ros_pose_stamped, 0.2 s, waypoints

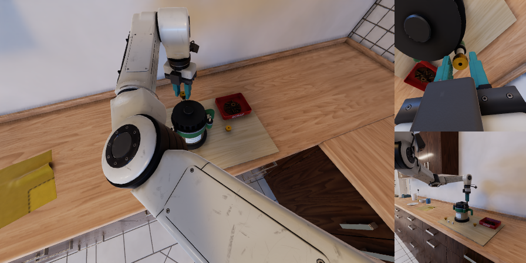R 923 129 199, 0 0 -100, 56 83 0, 32. Base. Head -14 59. Camera 508 178 600, 50 -13 -86, -25 -97 0
pose: {position: {x: 0.9226, y: 0.1288, z: 0.1985}, orientation: {x: -0.294, y: -0.956, z: -0.001, w: 0.001}}
gripper: {position: 0.0322}
base: {forward: 0.0000, left: 0.0000, turn_left: 0.000}
head: {pan: -0.250, tilt: 1.026}

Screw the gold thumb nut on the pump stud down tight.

pose: {position: {x: 0.9229, y: 0.1289, z: 0.1981}, orientation: {x: -0.295, y: -0.956, z: -0.001, w: 0.001}}
gripper: {position: 0.0002}
head: {pan: -0.248, tilt: 1.025}
